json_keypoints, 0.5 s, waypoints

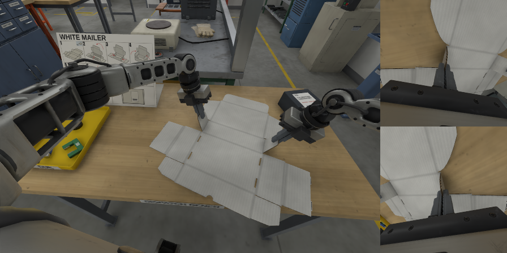R 507 -182 862, 6 34 -94, -16 -93 -34, 2. L 556 98 862, -6 -33 -94, -16 -93 34, 2. Base. Head 16 49. Camera 115 21 1299, 64 18 -75, 27 -96 0
{"right": {"points": [499.6, -221.7, 974.9, 508.8, -171.4, 865.8, 505.2, -191.6, 858.4]}, "left": {"points": [562.5, 137.5, 974.7, 554.0, 87.5, 865.4, 557.5, 107.7, 858.1]}, "base": [0.0, 0.0, 0.000], "head": [0.271, 0.850]}

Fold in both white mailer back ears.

{"right": {"points": [516.2, -205.2, 972.9, 516.8, -154.7, 863.5, 516.7, -173.8, 856.6]}, "left": {"points": [520.4, 160.2, 974.4, 520.6, 109.4, 865.2, 520.8, 128.6, 858.2]}, "base": [-0.1, 0.0, 0.000]}
